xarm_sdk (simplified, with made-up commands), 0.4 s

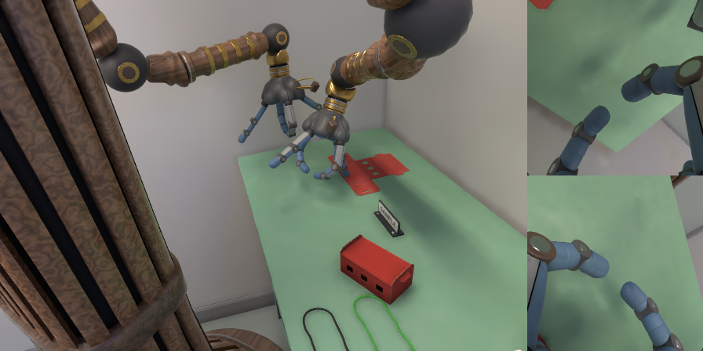R 442 -160 71, -49 18 -85, 35 94 0, 25, tips 0 -22 163, 145 0 159, 0 22 163, -150 0 153. L 572 -21 113, -11 -10 -99, -70 -70 15, 25, tips 0 23 163, 145 0 157, 0 -22 163, -146 0 157. Base. Camera -263 -547 576, 68 52 -52, 54 -83 -13
right.set_servo_cartesian([442.1, -159.6, 70.7, -180.0, -31.3, 159.8])
right.set_gripper_position(107)
right.move_thumb(0.0, -22.0, 162.8)
right.move_index(145.0, 0.0, 158.5)
right.move_middle(0.0, 22.2, 162.8)
right.move_ring(-150.5, 0.3, 153.0)
left.set_servo_cartesian([571.7, -20.9, 113.1, 171.5, 0.1, -44.8])
left.set_gripper_position(109)
left.move_thumb(0.0, 22.6, 163.0)
left.move_index(145.4, 0.0, 157.4)
left.move_middle(0.0, -21.9, 163.3)
left.move_ring(-146.2, 0.0, 157.4)
base.move(0.0, 0.0, 0.0)

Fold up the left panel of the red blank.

right.set_servo_cartesian([384.7, -105.1, 53.1, -179.9, -28.0, 160.1])
right.set_gripper_position(108)
right.move_thumb(0.0, -21.8, 162.0)
right.move_index(146.5, 0.0, 157.8)
right.move_middle(0.0, 22.0, 163.0)
right.move_ring(-150.1, 1.2, 152.9)
left.set_servo_cartesian([570.8, -22.4, 64.7, 171.5, 0.0, -44.8])
left.set_gripper_position(108)
left.move_thumb(0.0, 22.6, 163.1)
left.move_index(145.5, 0.0, 157.2)
left.move_middle(0.0, -22.5, 163.2)
left.move_ring(-145.5, 0.0, 157.5)
base.move(0.0, 0.1, 0.0)
